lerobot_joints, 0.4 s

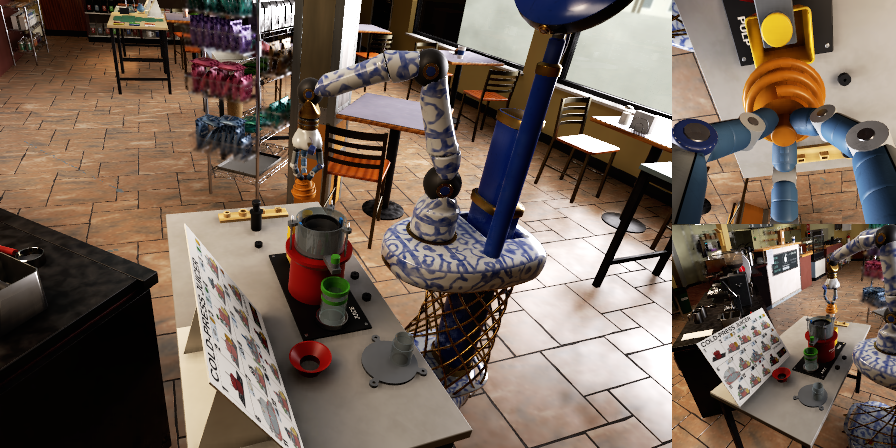R joints 23 11 -2 103 0 66 14, 433 -174 305, 0 0 -100, 78 -63 0, 11, tips 0 -13 146, 11 7 146, -12 7 146. Torso joints 490. Base. Camera 834 1052 878, -34 -80 -50, -94 34 9
{"j1.pos": 23.1, "j2.pos": 11.0, "j3.pos": -2.1, "j4.pos": 102.8, "j5.pos": 0.2, "j6.pos": 66.0, "j7.pos": 13.9, "grip.pos": 8, "thumb_x.pos": 0.0, "thumb_y.pos": -13.1, "thumb_z.pos": 146.0, "index_x.pos": 11.0, "index_y.pos": 6.7, "index_z.pos": 146.2, "middle_x.pos": -11.9, "middle_y.pos": 7.4, "middle_z.pos": 145.6, "t1.pos": 489.9, "forward.pos": 0.0, "left.pos": 0.0, "turn_left.pos": 0.0}

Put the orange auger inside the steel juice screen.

{"j1.pos": 15.3, "j2.pos": 4.8, "j3.pos": 2.3, "j4.pos": 102.6, "j5.pos": -0.5, "j6.pos": 72.6, "j7.pos": 26.9, "grip.pos": 14, "thumb_x.pos": 0.0, "thumb_y.pos": 11.5, "thumb_z.pos": 130.3, "index_x.pos": -18.8, "index_y.pos": -12.2, "index_z.pos": 120.4, "middle_x.pos": 16.9, "middle_y.pos": -9.7, "middle_z.pos": 122.7, "t1.pos": 490.0, "forward.pos": 0.1, "left.pos": -0.1, "turn_left.pos": 0.0}
